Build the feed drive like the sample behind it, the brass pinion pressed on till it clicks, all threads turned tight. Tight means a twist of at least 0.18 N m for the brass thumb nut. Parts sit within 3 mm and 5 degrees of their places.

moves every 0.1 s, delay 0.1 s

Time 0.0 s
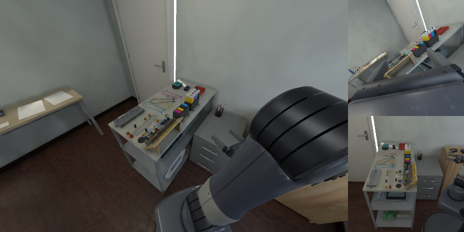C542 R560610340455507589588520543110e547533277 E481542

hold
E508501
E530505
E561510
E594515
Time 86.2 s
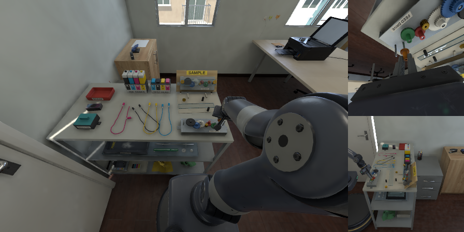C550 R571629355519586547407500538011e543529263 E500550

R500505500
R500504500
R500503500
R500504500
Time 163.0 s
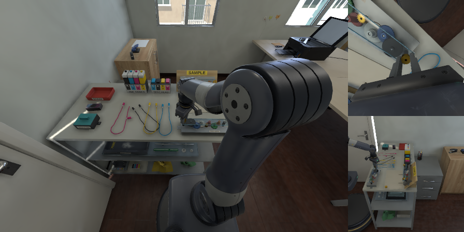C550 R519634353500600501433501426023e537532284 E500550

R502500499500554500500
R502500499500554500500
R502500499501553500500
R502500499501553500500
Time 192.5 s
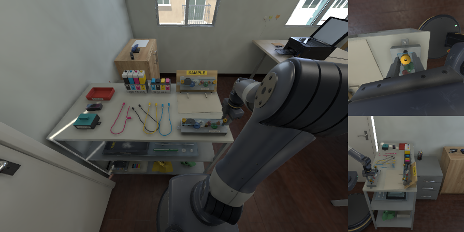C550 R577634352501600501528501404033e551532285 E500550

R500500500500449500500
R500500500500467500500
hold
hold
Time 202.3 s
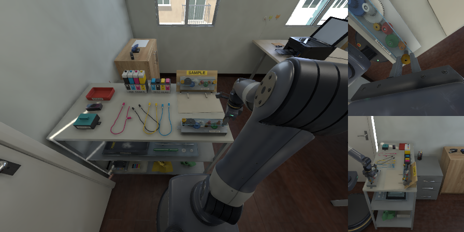C550 R577634352501600501549498587023e551533285 E500550

R501499499500511500500
hold
hold
R501499499500523500500
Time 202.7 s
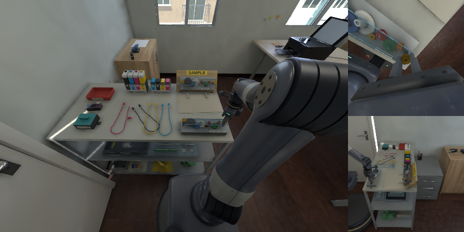C550 R577634352501600501564498577023e551532285 E500550

R501499499500542500500
R501499499500532500500
hold
hold
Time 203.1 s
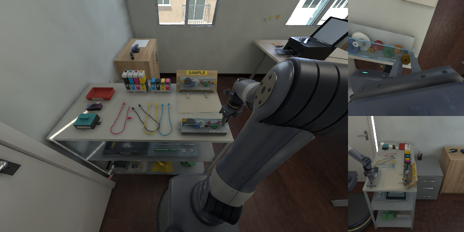C550 R577634352501600501589499546023e551533285 E500550

hold
R501499499500501500511
hold
hold
R500500499
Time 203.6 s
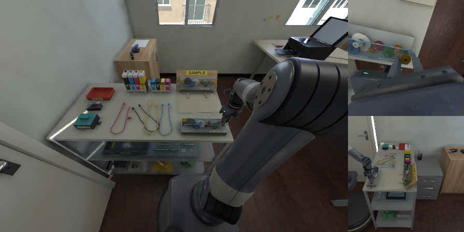C550 R577634352501600501589499545034e551533285 E500550

hold
hold
R500485499
R500470498500498500503
R498464494500492500500
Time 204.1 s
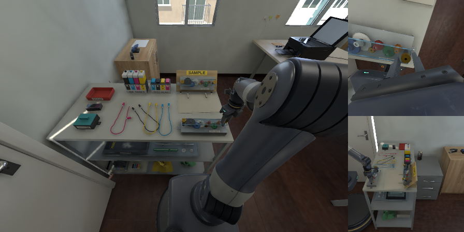C550 R577632352501600501590499545034e551532284 E500550

R496464490500486500503
R495470488500483500500
R495478487500481500504
R495485487500481500500
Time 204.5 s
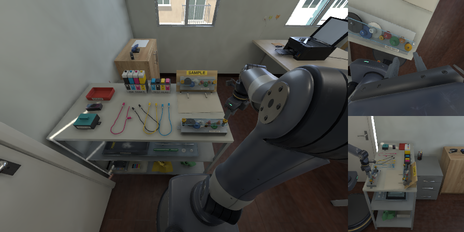C550 R576617348501600502580498560040e547530275 E500550

R495487486500481500503
R495487486500481500500
R495488486499481500503
R495489487499482500500
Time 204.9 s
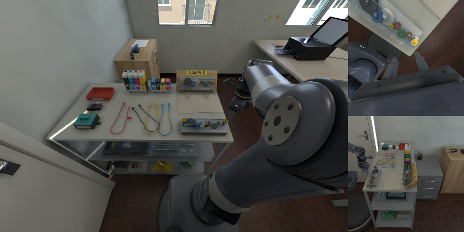C550 R574611342501600502559498581047e544529267 E500550

R496490489500484500500
R498494493500491500500
hold
hold
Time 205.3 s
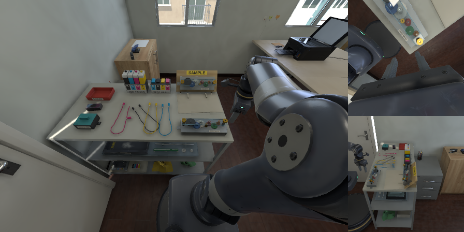C550 R572607337501600502540498592050e542529261 E500550

R500500500500500500500
hold
hold
hold
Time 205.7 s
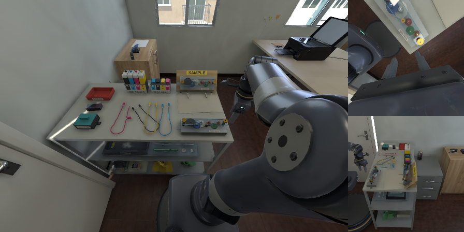C550 R572607337501600501540498592050e542529261 E500550

hold
hold
hold
hold
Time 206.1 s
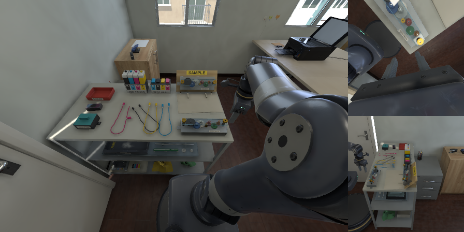C550 R572607337501600501540498592050e542529261 E500550

done
